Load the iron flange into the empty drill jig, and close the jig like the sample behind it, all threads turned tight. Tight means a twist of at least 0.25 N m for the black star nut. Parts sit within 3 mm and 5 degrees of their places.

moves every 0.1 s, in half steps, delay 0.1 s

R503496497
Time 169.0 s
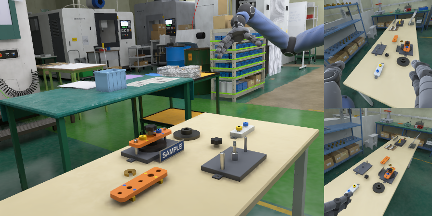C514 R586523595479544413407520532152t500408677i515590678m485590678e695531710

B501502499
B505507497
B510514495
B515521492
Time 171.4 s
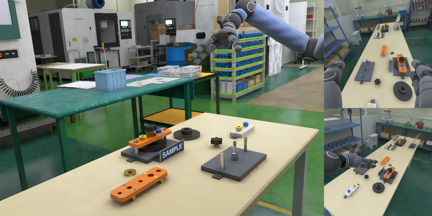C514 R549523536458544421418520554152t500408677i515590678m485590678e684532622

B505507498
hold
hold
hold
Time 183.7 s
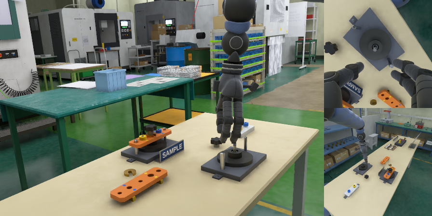C514 R543575463487599497507498400066t500455677i515543678m485543678e586451561

R403496453505466564500e486518489
R396502452512464542500
R393508452517464522500
R390510449520462503500e467516451
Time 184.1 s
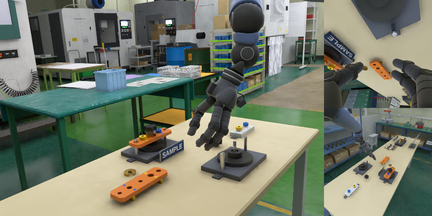C514 R520574453446584491532510406068t500454676i515544678m485544678e582452556

R390514452522464488500
R403516459521468473500e455530426
R419518463518474459500e451538413
R430520471516478452500e448530388
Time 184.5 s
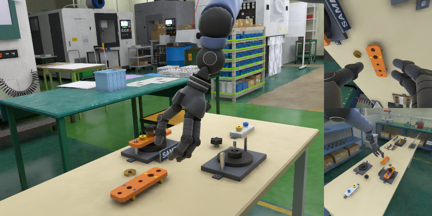C514 R500577444451587491553520417068t500454676i515544678m485544678e574455542

R440522472515482456500
R449528472512484459500
R453530477509486465500
R464530482507488476500e470548390
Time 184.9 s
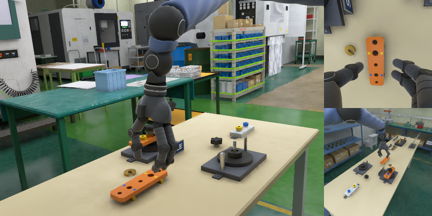C514 R485583438488599497571507430068t500454676i515544678m485544678e564461517

R479530488506492489500e481546425
R491518494503496497500
hold
hold
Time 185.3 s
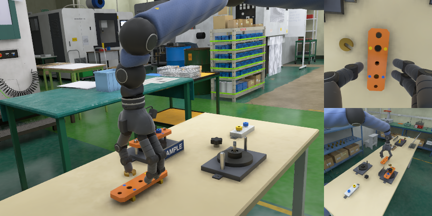C514 R479589435500600500576500435068t500454676i515544678m485544678e560467501

hold
hold
hold
R501500499
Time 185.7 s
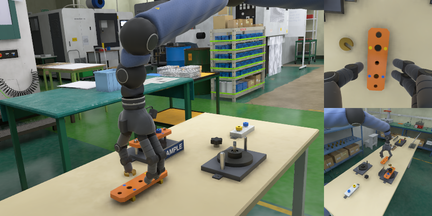C514 R479589435500600500576500435068t500454676i515544678m485544678e560467501

R501500501
hold
R501498499
hold
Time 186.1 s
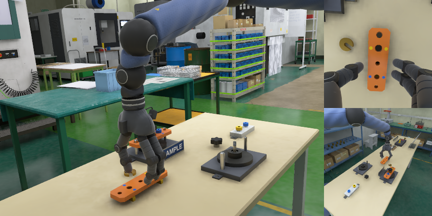C514 R479590435500600500576500435068t500454676i515544678m485544678e560468501

hold
R503510500
R504522501501500499500m500499500
R504528501t500504500i500497500m500497500
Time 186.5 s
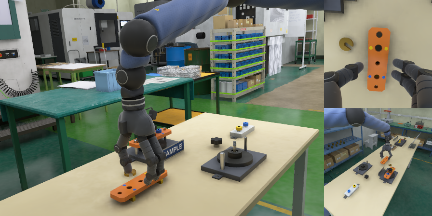C514 R479591435500600500576500435068t500454676i515544678m485544678e560468501

R501524499t500503500
R503518497t500508499i500494499m500494499
R504510499t500503500i500497500m500497500
Rt500504500i500495500m500495500
